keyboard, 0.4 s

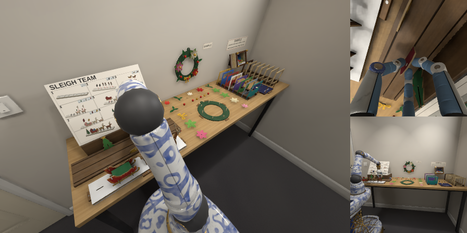R -177 553 478, 0 100 0, -58 0 81, 15, tips 0 -16 147, 14 8 147, -14 8 147. Base. Head -38 42. Camera 613, 0 67 74, 100 0 0

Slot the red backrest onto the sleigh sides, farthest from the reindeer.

> d1 f1 w1 x15 thumb 0 5 0 index -5 -2 0 middle 6 -3 0
